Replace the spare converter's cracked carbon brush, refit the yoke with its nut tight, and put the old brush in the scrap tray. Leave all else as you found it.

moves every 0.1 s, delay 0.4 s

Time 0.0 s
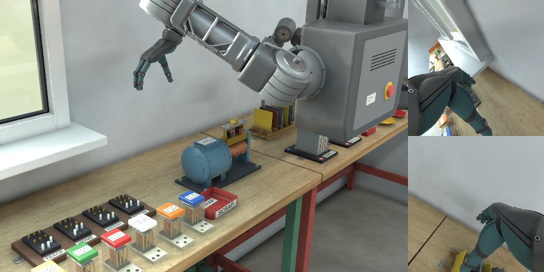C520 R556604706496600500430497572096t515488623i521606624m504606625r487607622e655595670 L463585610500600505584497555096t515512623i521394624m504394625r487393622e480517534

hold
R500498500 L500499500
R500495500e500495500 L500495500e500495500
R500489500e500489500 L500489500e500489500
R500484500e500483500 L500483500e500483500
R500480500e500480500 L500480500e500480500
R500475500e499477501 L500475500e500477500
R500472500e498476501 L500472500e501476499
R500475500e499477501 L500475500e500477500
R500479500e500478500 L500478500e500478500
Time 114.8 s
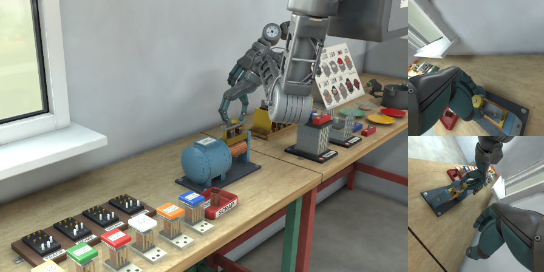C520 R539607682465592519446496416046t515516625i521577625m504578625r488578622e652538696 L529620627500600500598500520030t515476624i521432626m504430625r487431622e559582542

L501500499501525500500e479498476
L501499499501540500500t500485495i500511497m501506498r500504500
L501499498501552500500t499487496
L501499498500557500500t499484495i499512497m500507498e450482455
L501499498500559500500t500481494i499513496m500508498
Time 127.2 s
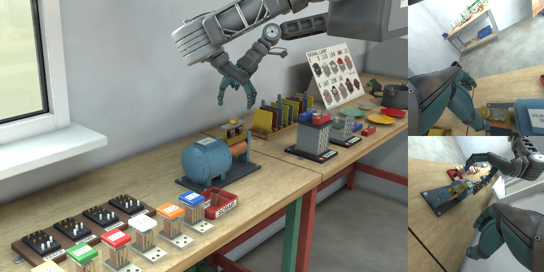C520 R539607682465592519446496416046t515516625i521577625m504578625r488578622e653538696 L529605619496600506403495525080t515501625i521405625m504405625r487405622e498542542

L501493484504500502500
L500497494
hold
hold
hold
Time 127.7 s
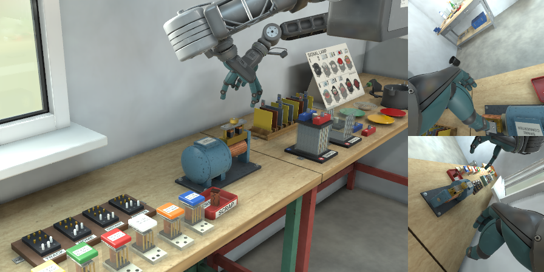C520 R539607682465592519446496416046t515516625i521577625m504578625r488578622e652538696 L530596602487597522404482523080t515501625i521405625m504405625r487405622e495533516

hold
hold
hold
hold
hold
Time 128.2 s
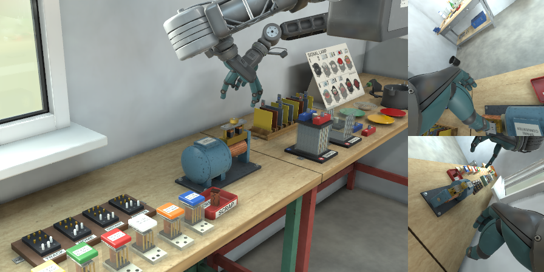C520 R539607682465592519446496416046t515516625i521577625m504578625r488578622e652538696 L530596601487597523404482523080t515501625i521405625m504405625r487405622e495532514

hold
hold
hold
hold
hold
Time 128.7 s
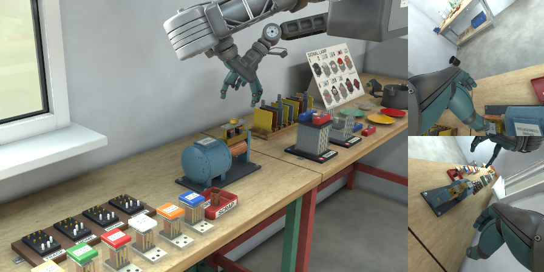C520 R539607682465592519446496416046t515516625i521577625m504578625r488578622e652538696 L530596601487597523404482523080t515501625i521405625m504405625r487405622e495533514

done
